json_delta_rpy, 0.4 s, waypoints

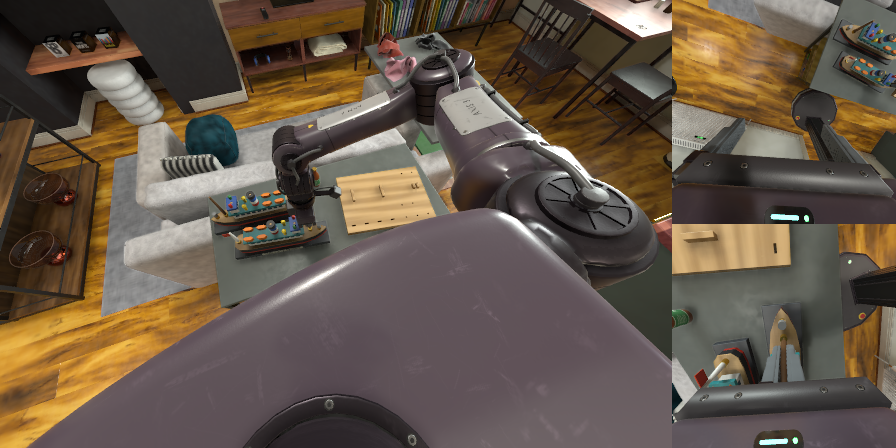R 411 -117 120, -1 0 -100, -94 34 1, 7. L 348 384 499, 0 0 -100, 0 -100 0, 110. Base. Head -31 65. Camera 107 -31 740, 36 -22 -90, -52 -85 0

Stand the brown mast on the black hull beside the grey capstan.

{"right": {"position": {"x": -0.2, "y": 0.0, "z": -4.4}, "rotation": {"roll": 0.5, "pitch": -0.1, "yaw": -0.1}, "grip": 0.00}, "left": {"position": {"x": 0.2, "y": -0.2, "z": 0.0}}, "base": {"forward": -0.5, "left": -0.7, "turn_left": 0.0}}
